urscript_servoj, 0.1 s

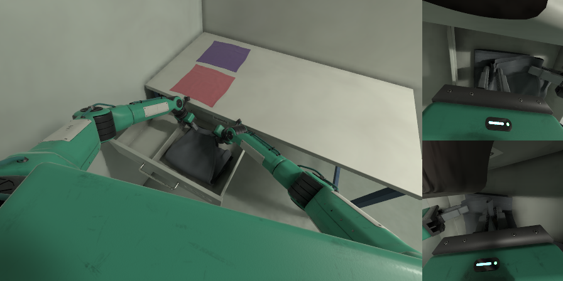R joints 41 0 -66 49 56 -34 47, 654 134 680, 32 57 -75, -8 -78 -62, 18. L joints 53 32 -82 51 98 -51 -10, 680 261 680, 8 -40 -91, -31 -88 36, 18. Torso joints 703. Base. Head 14 57. Camera 124 19 1480, 52 13 -84, 24 -97 0
servoj([0.7078, -0.0018, -1.1567, 0.8585, 0.9692, -0.5858, 0.8155]) # right
rq_move(213) # right
servoj([0.9262, 0.5539, -1.4277, 0.8905, 1.7095, -0.8818, -0.1809]) # left
rq_move(214) # left
set_torso([0.703])
set_base([0.000, 0.000, 0.0000])
set_head([0.2471, 0.9976])

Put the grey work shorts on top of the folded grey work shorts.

servoj([0.7090, 0.0014, -1.1611, 0.8638, 0.9519, -0.5978, 0.8332]) # right
rq_move(206) # right
servoj([0.9308, 0.5570, -1.4411, 0.9024, 1.6865, -0.8712, -0.1485]) # left
rq_move(202) # left
set_base([0.000, 0.000, 0.0003])
